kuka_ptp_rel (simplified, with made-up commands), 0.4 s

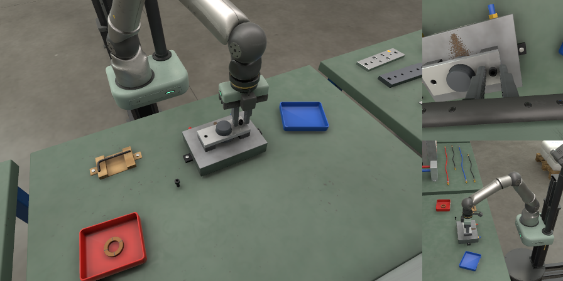R joints -24 31 -3 80 2 69 29, 576 216 946, 0 0 -100, 14 99 0, 21. Torso joints 406. Camera 990 -27 1443, -59 22 -77, 39 92 -4

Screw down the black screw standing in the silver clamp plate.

PTP_REL {A1 6.60, A2 0.11, A3 9.75, A4 0.17, A5 -5.04, A6 -0.12, A7 -47.84}
